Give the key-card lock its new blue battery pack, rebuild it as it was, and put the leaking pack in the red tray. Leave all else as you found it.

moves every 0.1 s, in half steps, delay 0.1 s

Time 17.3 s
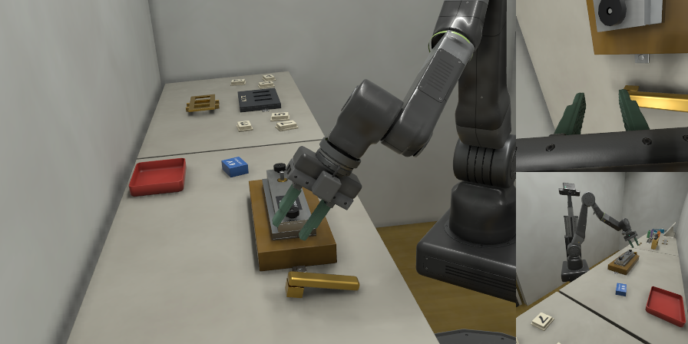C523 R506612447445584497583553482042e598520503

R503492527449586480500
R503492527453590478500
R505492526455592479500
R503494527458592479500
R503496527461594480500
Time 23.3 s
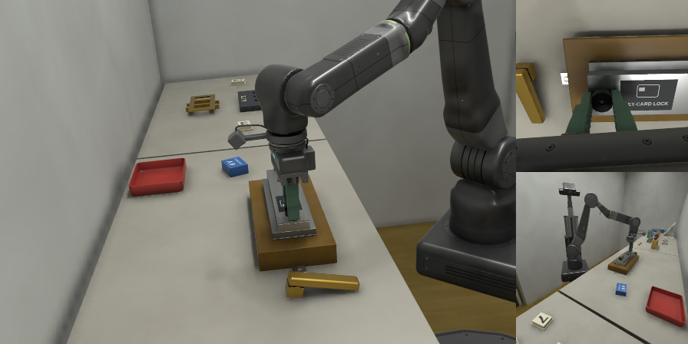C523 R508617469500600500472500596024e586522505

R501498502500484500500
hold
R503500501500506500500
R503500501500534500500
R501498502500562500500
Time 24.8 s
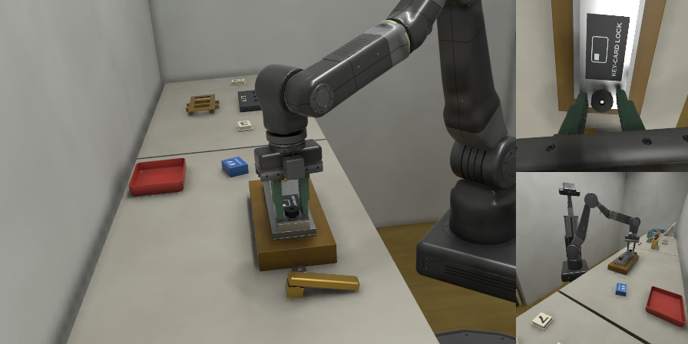C523 R508617469500600500600500503035e586523505

R501498502500608500500
R501498502500608500500
R503500501500608500500
R503500501500608500500
R501498502500608500500
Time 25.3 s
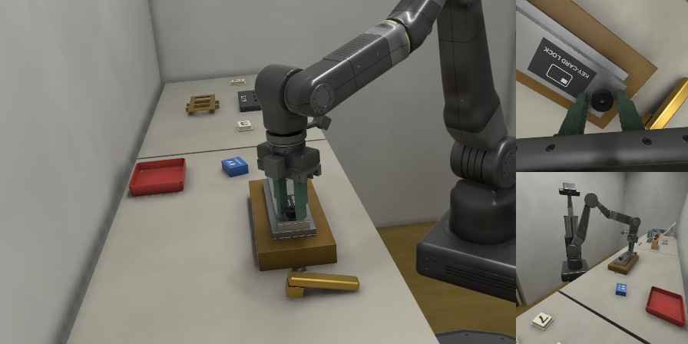C523 R508617469500600500554500416035e586523505

R501498502500608500500
R501498502500606500500
R501500502500606500500
R501500502500608500500
R501500502500608500500
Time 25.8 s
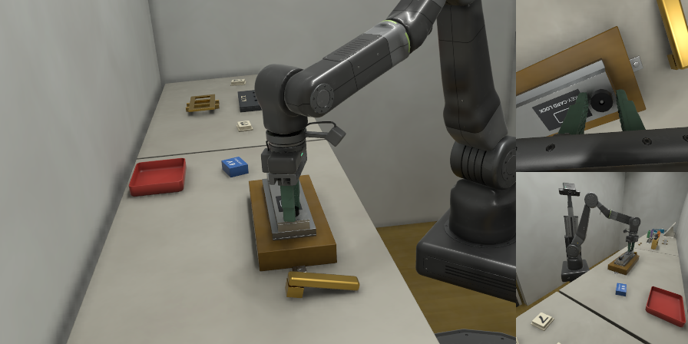C523 R508617469500600500456500410035e586523505

R501498502498608501500
R501498502498608501500
R501498502500608500500
R500498500500604500500
R500500500500594500500
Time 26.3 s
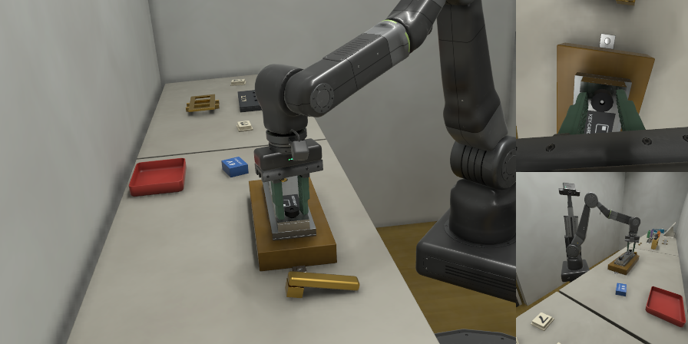C523 R508617469500600500400500491035e586523505

R501500502500576500500
R501498502500544500500
hold
hold
R503500501500500500465
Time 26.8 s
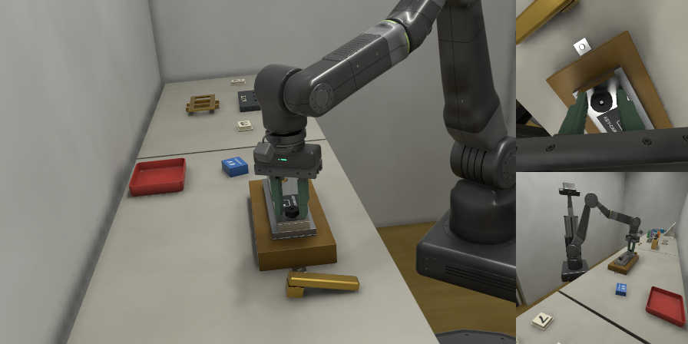C523 R508617469500600500407500536035e586523505

hold
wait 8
R502498503
hold
hold
R504498502500468500500
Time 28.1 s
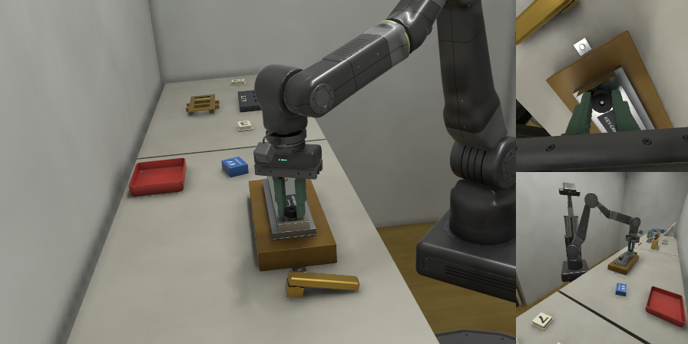C523 R508617469500600500407500536024e586523505

R504498502500434500500
R504498502500412500500
R502498503500398500500
R502498503500392500500
R502498503500390500500
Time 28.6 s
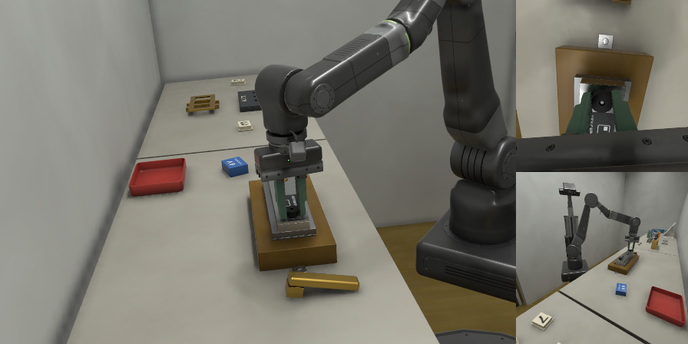C523 R508617469500600500410500457024e586522505

R502498503500390500500
R502498503500392500500
R501498502500392500500
R501498502500390500500
R501498502500390500500
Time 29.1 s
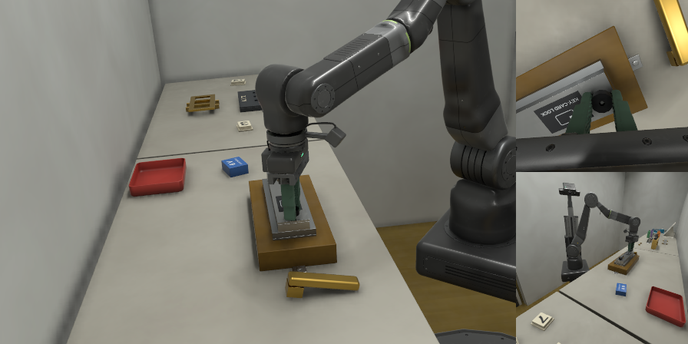C523 R508617469500600500491500400024e586522505

R501498502500392500500
R501498502500392500500
R501498502500392500500
R501498502500392500500
R503498501500392500500
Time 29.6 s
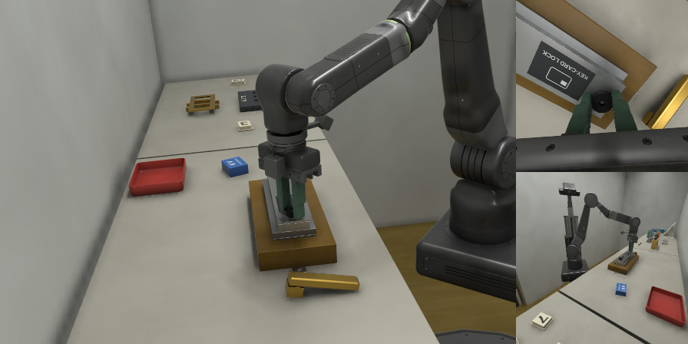C523 R508617469500600500581500441024e586522505

R503498501500392500500
R503498501500392500500
R503498501500394500500
R503498501500394500500
R503498501500392500500
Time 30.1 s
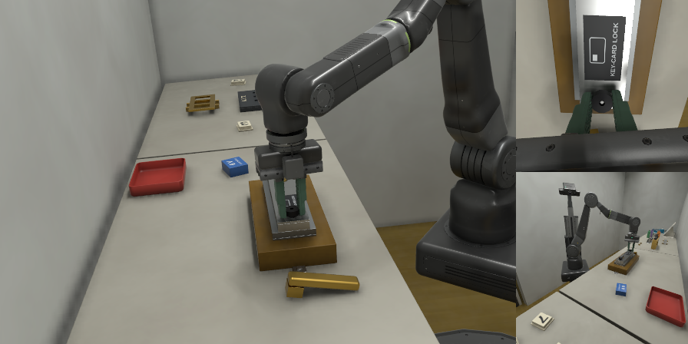C523 R508617469500600500593500538024e586522506

R503498501500392500500
R503498501500392500500
R503498501500392500500
R503498501500392500500
R506498501500394500500
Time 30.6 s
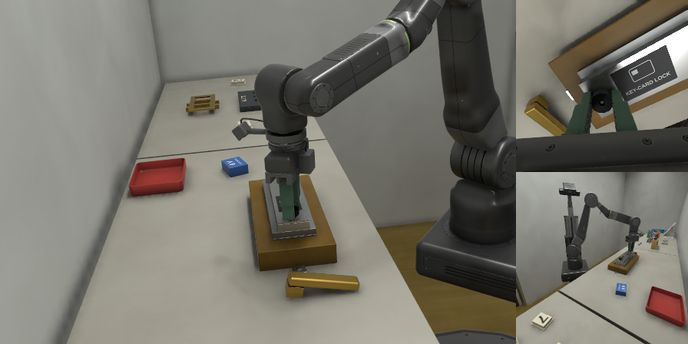C523 R508617469500600500515500599024e586522505

R504498502500406500500
R504498502500424500511
R504498502500456500500
R504498502500484500500
hold
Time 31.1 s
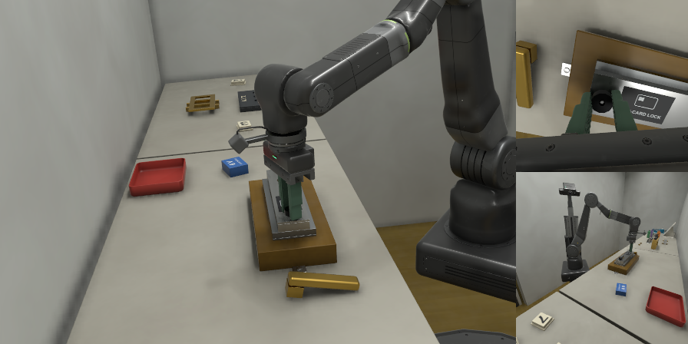C523 R508617469500600500460500591024e586522505

hold
hold
hold
hold
R501498502500506500500
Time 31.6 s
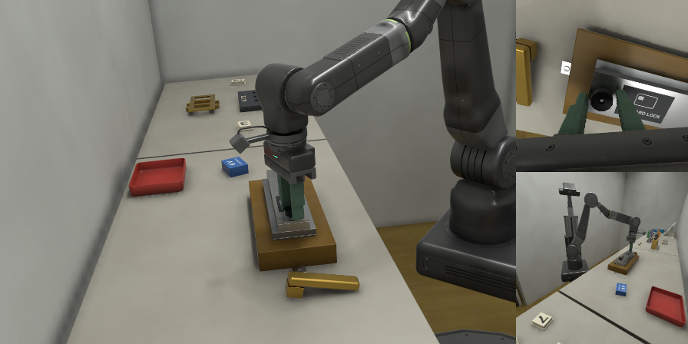C523 R508617469500600500460500592035e586522505

R501498502500532500500
R501498502500562500500
R501500502500586500500
R501500502500602500500
R501500502500608500500
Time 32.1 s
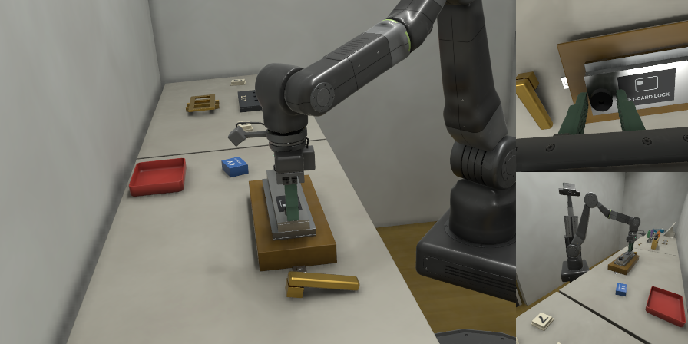C523 R508617469500600500521500598035e586522506

R503498501500608500500
R503498501500606500500
R501498502500606500500
R500498500500608500500
R500500500500608500500
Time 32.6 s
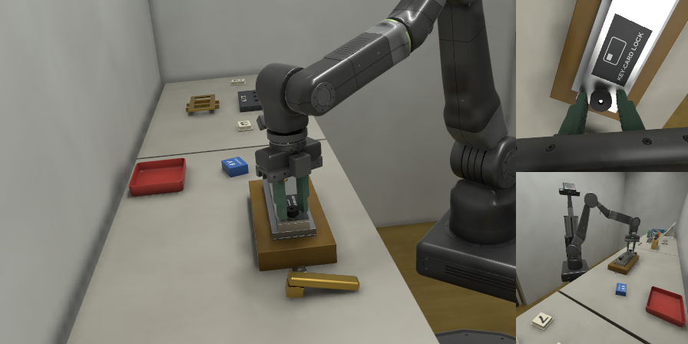C523 R508617469500600500594500533035e586522506

R501500502500608500500
R501498502500608500500
R501498502500608500500
R501500502500608500500
R501500502500608500500
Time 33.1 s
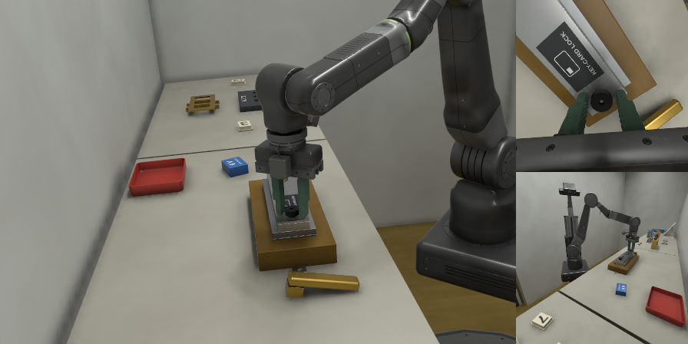C523 R508617469500600500577500436035e586522505

R501498502500606500500
R501498502500606500500
R503498501500608500500
R503500501500608500500
R501500502500608500500
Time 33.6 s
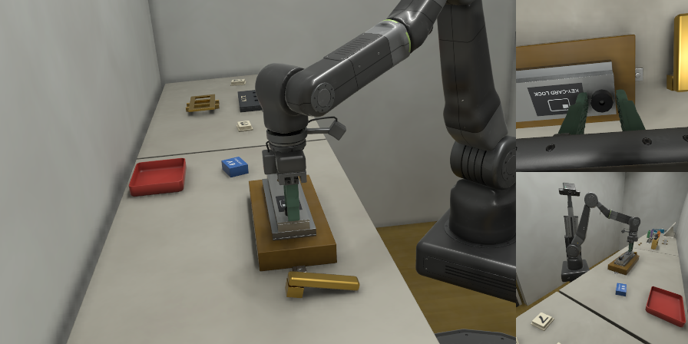C523 R509617469500600500485500401035e586522505

R501498502498608501500
R501498502498608501500
R501498502500608500500
R501500502500606500500
R501500502500606500500
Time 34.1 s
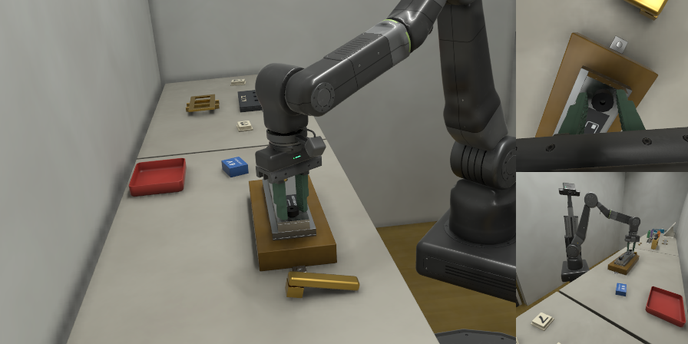C523 R508617469500600500408500461035e586522505

R501498502500606500500
R501498502500594500500
R501500502500576500500
R501500502500544500500
R501498502498516501500
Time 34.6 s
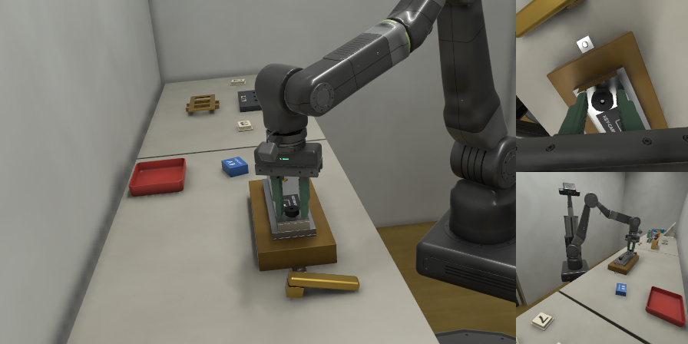C523 R508617469500600500407500535035e586522505

hold
R501498502500500500465
hold
hold
hold
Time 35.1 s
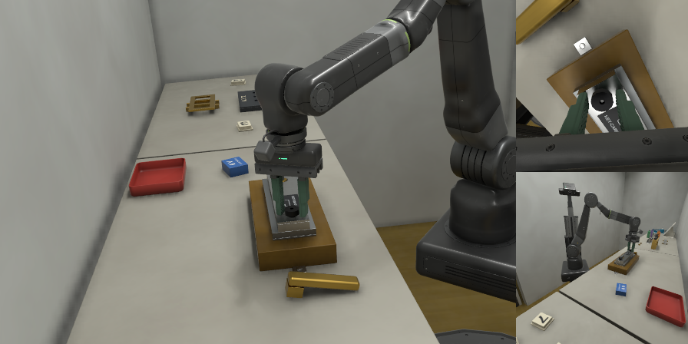C523 R508617469500600500407500537025e586522505

hold
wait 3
R503500501500468500500
R503500501500432500500
R503500501500410500500
R503500501500398500500
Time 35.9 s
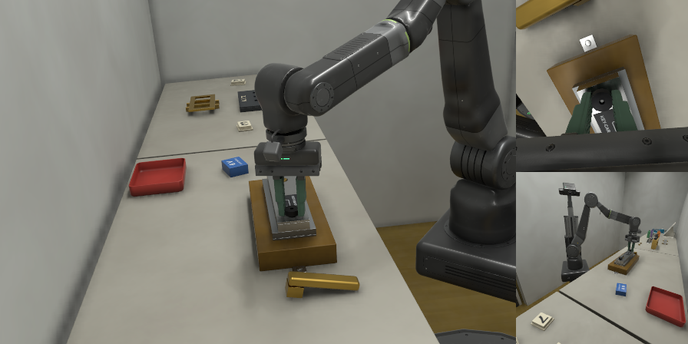C523 R508617469500600500400500504024e586522505

R503500501500394500500
R503500501500392500500
R503500501500390500500
R503500501500390500500
R503500501500392500500
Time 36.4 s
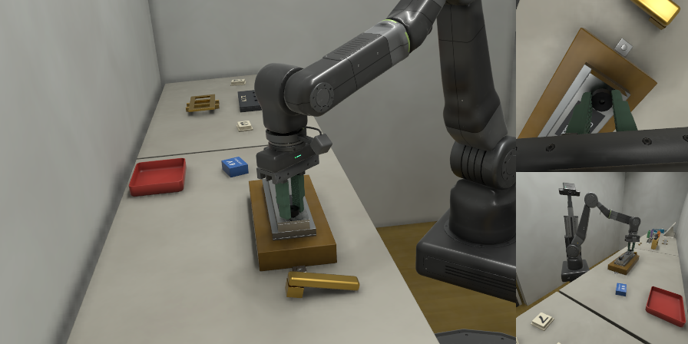C523 R508617469500600500443500418024e586522505

R503500501500392500500
R504500502500392500500
R504500502499392498500
R504500502499392498500
R504500502500392500500
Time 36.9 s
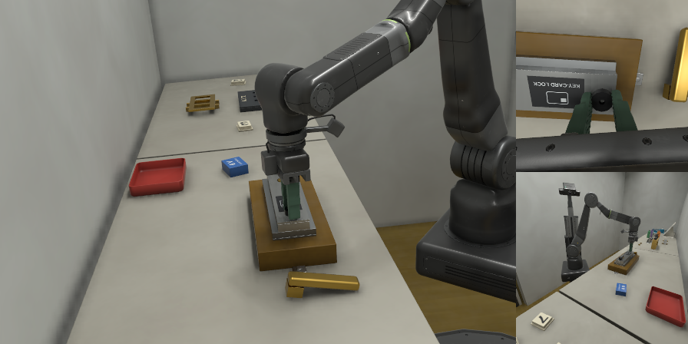C523 R508617469500600500541500409024e586522505

R504500502500392500500
R504500502500390500500
R504500502500390500500
R504500502500392500500
R504500502502392499500
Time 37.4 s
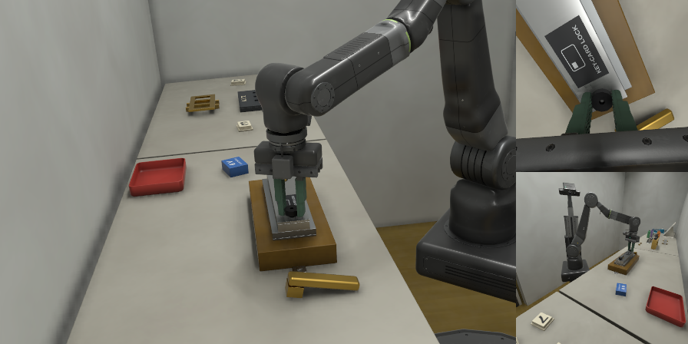C523 R508617469500600500599500488024e586522506

R504500502502392499500
R504500502500392500500
R502500503500392500500
R502500503502392499500
R502500503500392500500
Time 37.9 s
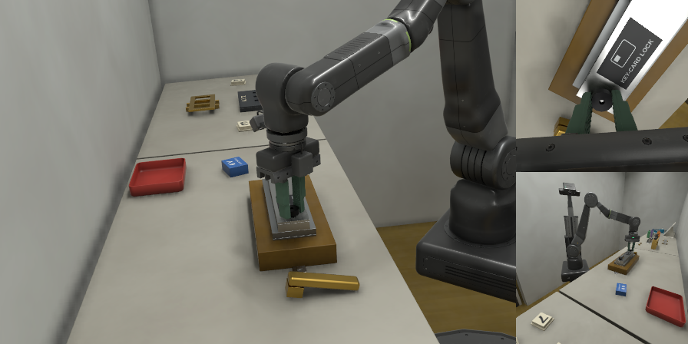C523 R508617469500600500562500578024e586522505

R501500502500392500500
R501500502502394499500
R501500502500406500500
R501500502500424500511
R501500502500454500500
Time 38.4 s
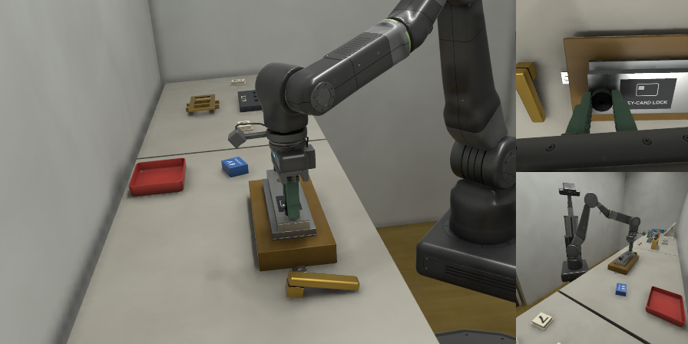C523 R508617469500600500472500596024e586522506

hold
hold
hold
hold
R503498501500506500500
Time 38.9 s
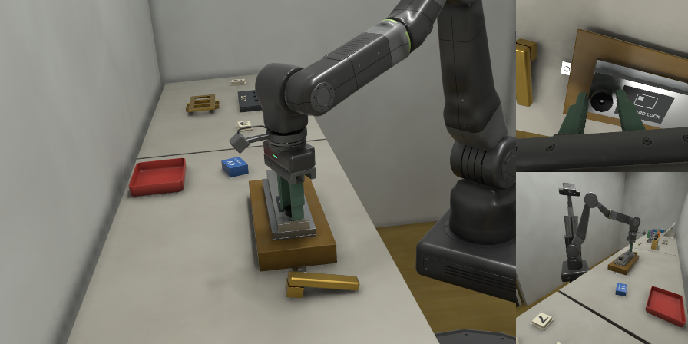C523 R508617469500600500460500592035e586522506

R503498501500532500500
R501498502500562500500
R501498502500588500500
R501498502500602500500
R501498502500606500500
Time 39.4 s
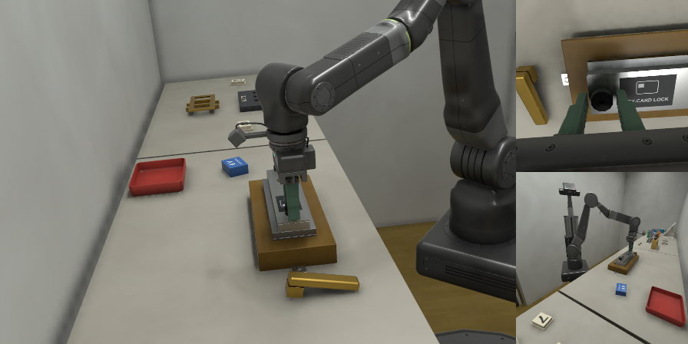C523 R508617469500600500512500599035e586522506

R501500502500608500500
R501500502500608500500
R501500502500608500500
R501498502500608500500
R501498502500610500500
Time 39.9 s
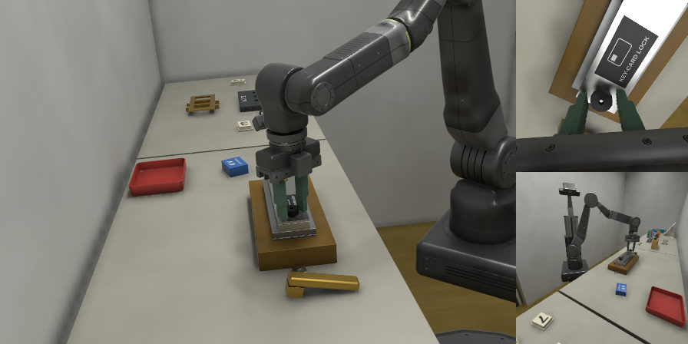C523 R508617469500600500591500541035e586522506

R501498502500610500500
R501498502500608500500
R501500502500608500500
R503500501500608500500
R503500501500608500500
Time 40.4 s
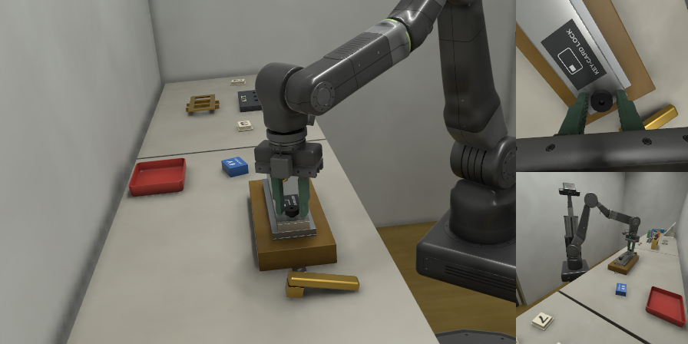C523 R508617469500600500582500443035e586522505

R501498502500608500500
R501498502500608500500
R501498502500608500500
R501500502500608500500
R501500502500608500500
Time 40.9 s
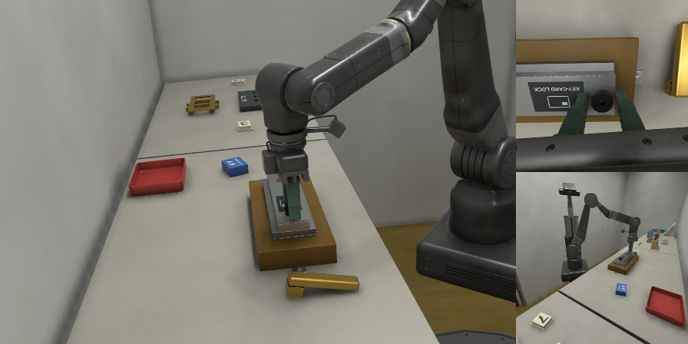C523 R509617469500600500493500400035e586522505

R501498502498608501500
R501498502498606501500
R501498502500596500500
R500500500500578500500
R500500500500544500500
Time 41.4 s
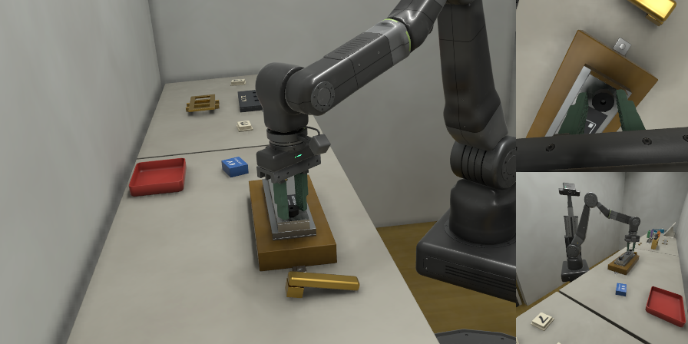C523 R508617469500600500414500449035e586522505

R503498501500514500500
hold
R501500502500500500465
R501500502
hold
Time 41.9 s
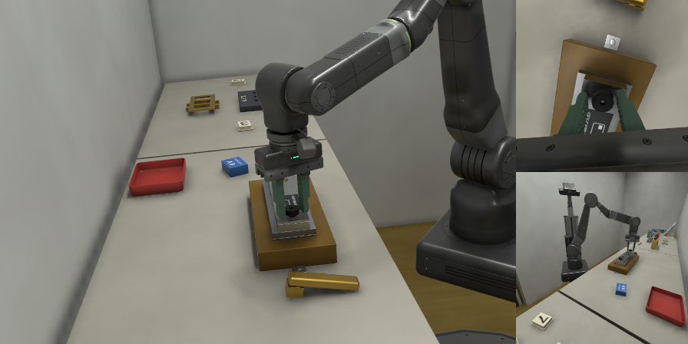C523 R508617469500600500408500460035e586522505

hold
hold
hold
hold
hold
R502498503500468500500
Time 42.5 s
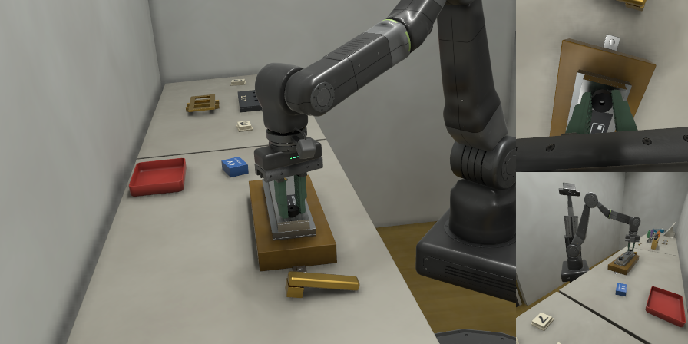C523 R508617469500600500408500460024e586522505

R502498503500434500500
R502498503500410500500
R502498503500396500500
R501498502500392500500
R501498502500390500500
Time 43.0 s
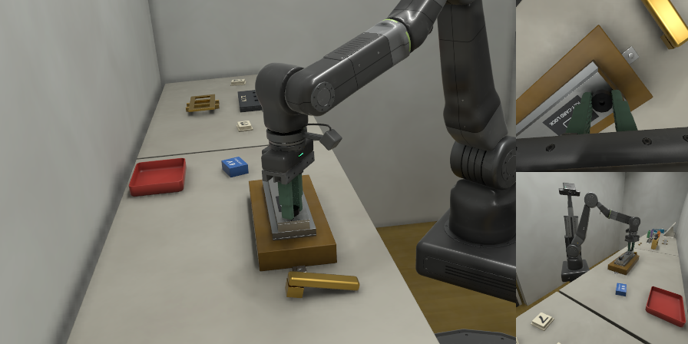C523 R508617469500600500468500405024e586522505

R501498502500390500500
R501498502500392500500
R501498502500392500500
R501498502500392500500
R501498502500392500500
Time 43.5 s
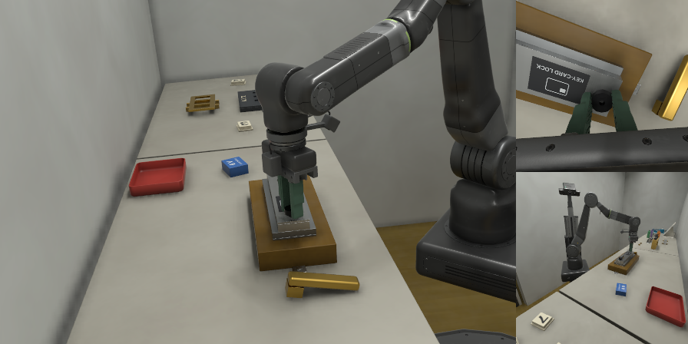C523 R508617469500600500565500424024e586522506

R503498501500390500500
R503498501500390500500
R503498501500392500500
R503498501500392500500
R503498501500392500500
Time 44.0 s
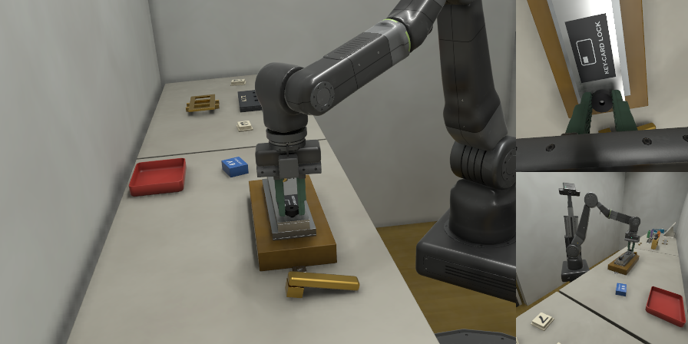C523 R508617469500600500599500517024e586522506

R503498501500392500500
R503498501500390500500
R503498501500390500500
R503498501500392500500
R503498501500392500500
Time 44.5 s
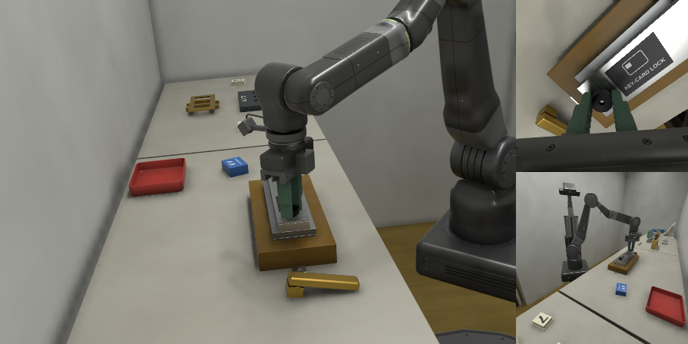C523 R508617469500600500536500593024e586522506

R504498502500394500500
R504498502500404500500
R504498502500422500511
R504498502500456500500
R504498502500486500500
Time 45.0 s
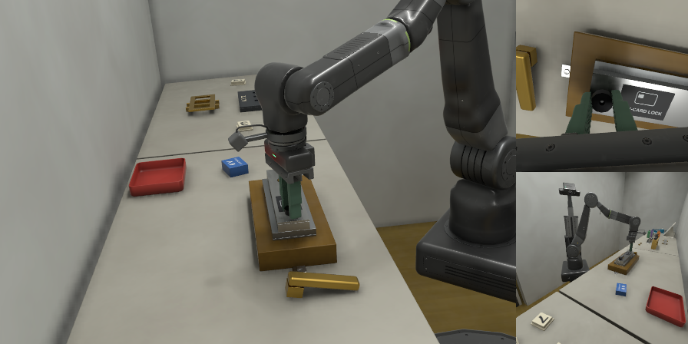C523 R508616469500600500461500592024e586522506

R504498502500498500500
hold
hold
R500500500500506500500
R501500502500532500500
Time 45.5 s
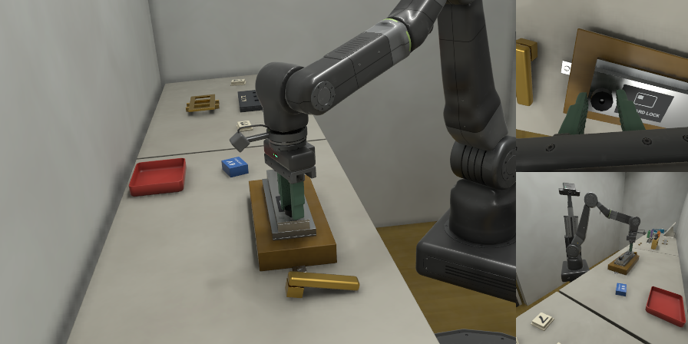C523 R508616469500600500461500592035e586522505

R501500502500562500500
R501498502500588500500
R501498502500602500500
R501498502500606500500
R501500502500608500500
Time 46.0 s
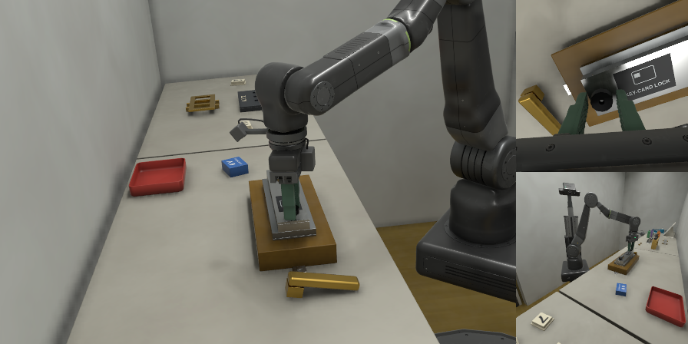C523 R508616469500600500541500591035e586522505

R503500501500610500500
R503498501500608500500
R501498502500608500500
R501498502500608500500
R501500502500608500500
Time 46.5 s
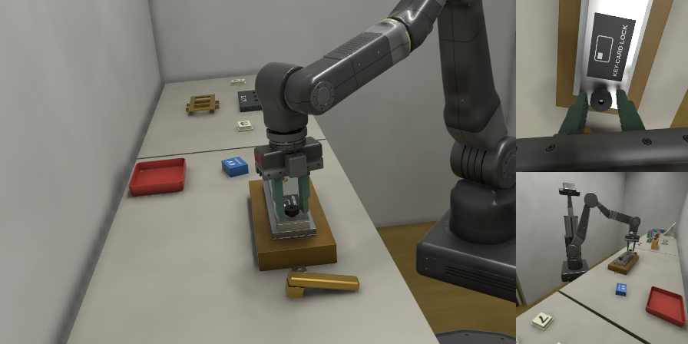C523 R508616469500600500599500512035e586522506

R501500502500608500500
R501498502500608500500
R501498502500610500500
R501498502500610500500
R501500502500608500500
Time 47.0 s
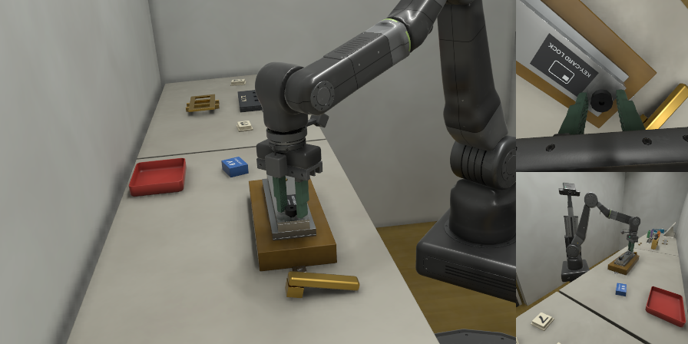C523 R508616469500600500560500420035e586522506

R501500502500608500500
R501500502500608500500
R501498502500608500500
R503498501500608500500
R503498501500608500500
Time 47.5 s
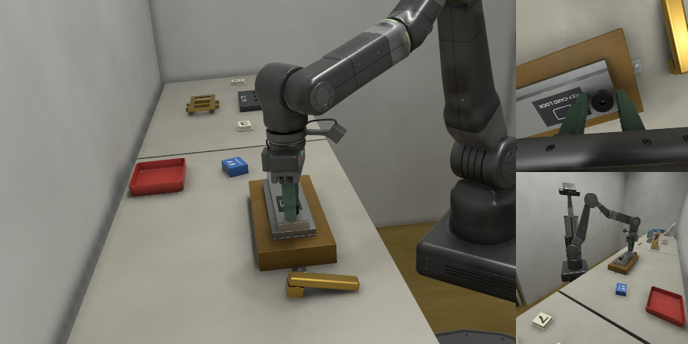C523 R508616469500600500463500407035e586522505

R501498502500606500500
R501498502500594500500
R501500502498578501500
R500500500498546501500
hold
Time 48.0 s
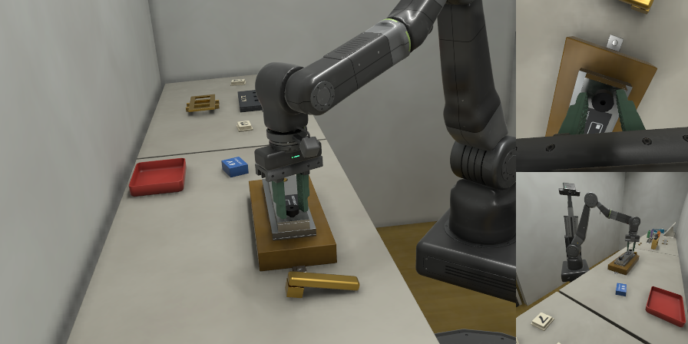C523 R508616469500600500409500459035e586522506

hold
R501498502500500500465
hold
hold
hold
hold
